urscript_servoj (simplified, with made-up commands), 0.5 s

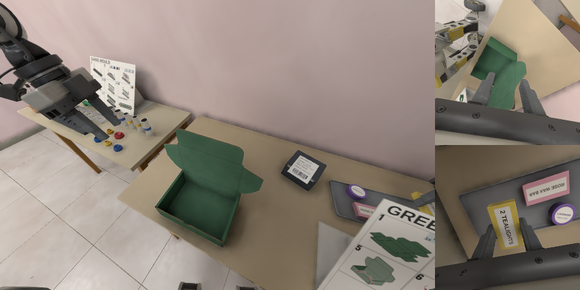R joints 80 88 -102 70 -83 68 0, 327 -628 105, 1 0 -100, 32 95 0, 41. L joints 94 74 -76 109 -67 94 -50, 383 284 321, 0 -35 -94, 100 1 0, 44. Torso joints 470. Base. Head 3 46. Camera 120 4 544, 70 4 -72, 5 -100 0
right: servoj([1.3953, 1.5401, -1.7844, 1.2259, -1.4404, 1.1942, -0.0078])
right: rq_move(161)
left: servoj([1.6393, 1.2948, -1.3342, 1.9097, -1.1660, 1.6328, -0.8791])
left: rq_move(152)
set_torso([0.470])
set_base([0.000, 0.000, 0.0000])
set_head([0.0510, 0.7985])

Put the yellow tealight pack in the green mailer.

right: servoj([1.3907, 1.5721, -1.7019, 1.6907, -1.6059, 1.2566, -0.0899])
right: rq_move(170)
set_base([0.000, 0.000, 0.0002])
